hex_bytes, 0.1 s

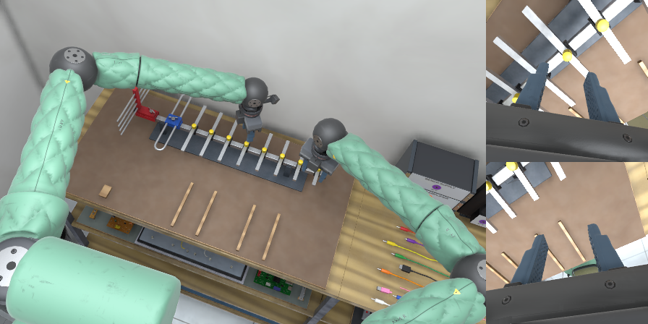R 298 1193 678, 0 100 0, 80 0 -60, 50. L 103 1260 864, 0 100 0, 26 0 -97, 44. Camera 1455, 6 86 51, 100 -7 0

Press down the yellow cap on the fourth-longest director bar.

8008007298008008008BA7F98016C9800800800865
